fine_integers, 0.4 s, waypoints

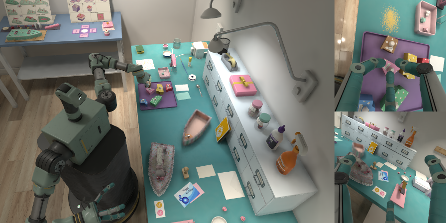R 400 -216 275, 57 82 -7, 81 -58 -12, 142, tips 0 -82 147, 71 41 147, -71 41 147. L 24 675 104, -4 50 -86, 25 84 48, 24, tips 0 20 147, 17 -10 146, -18 -10 146. Base. Camera 717 -453 1304, -27 59 -76, 90 44 3
39984,-21618,27515,-17307,-7721,-15152,14210,0,-8182,14668,7069,4080,14675,-7069,4079,14675,2380,67513,10380,-3555,-29165,-7769,2376,0,2008,14676,1679,-958,14604,-1758,-1000,14637,0,0,0

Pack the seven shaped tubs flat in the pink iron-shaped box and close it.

39985,-21623,27528,-17300,-7723,-15160,14210,0,-8180,14669,7068,4079,14675,-7068,4079,14675,621,72950,8095,-3765,-30978,-994,3175,0,2408,14676,2079,-1158,14704,-2058,-1200,14637,11,-13,0
